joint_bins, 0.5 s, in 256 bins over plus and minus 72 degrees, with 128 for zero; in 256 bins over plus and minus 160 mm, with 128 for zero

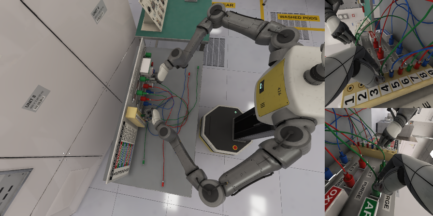R joints 67 52 -81 101 9 -22 6, 764 -69 1039, 86 1 -50, -1 100 1, 0, tips 17 39 135, 17 61 137, 7 49 68, -11 47 60. L joints 54 56 -75 95 0 -11 5, 765 159 972, 87 0 -50, 0 100 0, 1, tips 16 -38 134, 18 -60 136, 7 -49 68, -11 -46 60. Torso joints 766. Base. Camera 546 369 1877, 12 -29 -95, -98 -16 -7

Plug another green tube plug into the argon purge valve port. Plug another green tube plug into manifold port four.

128 128 128 128 128 128 128 7 125 104 138 123 154 139 128 128 128 128 128 128 128 128 128 128 128 128 128 7 126 150 137 124 104 138 128 128 128 128 128 128 128 128 128 128
